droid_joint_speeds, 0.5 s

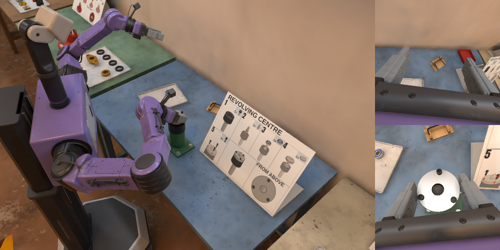R joints 115 35 75 128 43 63 55, 462 31 987, 58 44 -68, 61 -80 0, 73. L joints 143 110 73 130 65 72 16, 472 400 1152, 90 -18 -39, -3 -93 35, 94. Torso joints 682. Base. Camera 282 -899 1883, 17 68 -71, 97 -25 -1

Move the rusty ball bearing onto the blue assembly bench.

[0.23, 0.18, 0.18, -0.04, 0.55, 0.09, -0.43, 0.33, 0.02, -0.32, -0.02, 0.14, 0.06, 0.10, 0.04, 0.00, 0.000, 0.000, 0.000, 0.000]
